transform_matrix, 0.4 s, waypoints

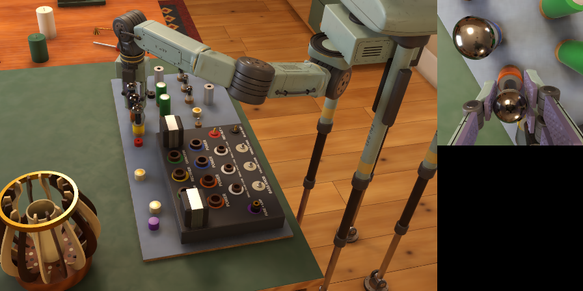R 770 -89 71, 0 0 -100, -91 41 0, 31. Base. Camera 881 1125 952, -22 -73 -65, -97 24 6
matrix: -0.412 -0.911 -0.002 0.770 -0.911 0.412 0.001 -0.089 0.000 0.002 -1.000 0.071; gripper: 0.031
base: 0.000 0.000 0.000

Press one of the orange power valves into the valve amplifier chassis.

matrix: -0.412 -0.911 -0.001 0.770 -0.911 0.412 0.001 -0.089 0.000 0.002 -1.000 0.099; gripper: 0.000
